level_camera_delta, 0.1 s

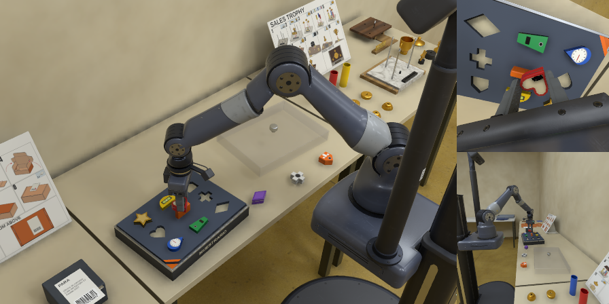R -104 1098 1064, 1 100 0, -14 1 -99, 41. Base. Camera 1232, 2 65 76, 100 -2 0

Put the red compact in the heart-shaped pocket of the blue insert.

R458507471500486501490 B500500500
